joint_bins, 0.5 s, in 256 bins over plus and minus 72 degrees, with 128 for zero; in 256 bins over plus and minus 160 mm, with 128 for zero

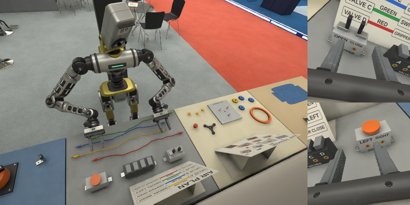R joints 14 49 -40 123 -14 -60 -109, 498 -234 159, 92 -5 -38, -7 -100 -5, 50. L joints 19 40 -44 118 -16 -63 -108, 523 200 159, 93 6 -37, 12 -99 12, 50. Torso joints 485. Base. Camera 937 -125 1001, -59 30 -75, 37 92 8

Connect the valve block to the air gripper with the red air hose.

137 122 128 128 141 105 119 115 137 118 122 130 136 102 113 115 128 128 128 128
